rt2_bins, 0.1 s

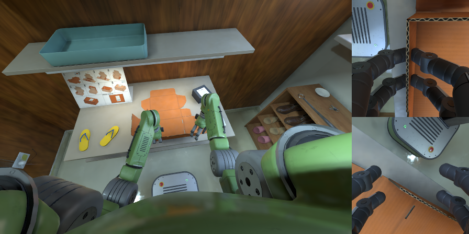R 375 -196 72, -32 19 -93, -58 74 35, 67, tips 18 -41 146, 18 42 147, -18 41 147, -18 -41 147. L 384 65 70, 0 -1 -100, 100 0 0, 0, tips 18 5 145, 18 -7 145, -18 -7 146, -18 6 146. Base. Camera 98 -10 788, 51 -7 -86, -14 -99 0

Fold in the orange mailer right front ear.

0 133 125 123 129 120 128 121 128 128 128 128 128 128 128 128 128 128 128 128 128 128 128 128 128 128 254 128 128 128 128 128 128 128 128 128 128 128 128 128 128 128
